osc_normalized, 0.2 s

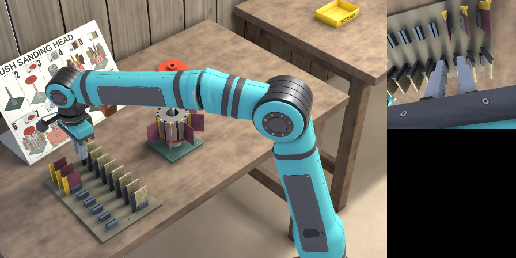R 632 415 936, 0 -1 -100, 100 9 0, 18. Camera -522 830 2025, 62 -43 -65, -59 -81 -3

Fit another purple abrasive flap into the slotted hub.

[0.002, 0.101, -0.113, 0.000, 0.000, 0.000, 0.67]
